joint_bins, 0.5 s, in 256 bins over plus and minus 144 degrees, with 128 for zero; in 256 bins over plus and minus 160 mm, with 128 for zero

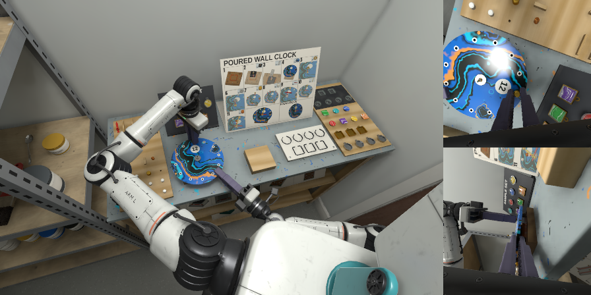R joints 48 0 -104 92 -55 -35 15, 336 309 42, 39 92 0, 0 0 -100, 6. L joints 53 73 -43 99 -99 102 -2, 423 450 62, 0 0 -100, 39 92 1, 15. Torso joints 346. Base. Camera 23 207 744, 51 16 -85, 36 -93 4

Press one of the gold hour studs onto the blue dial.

128 128 128 128 128 128 128 0 127 128 128 128 128 126 128 0 128 128 128 128
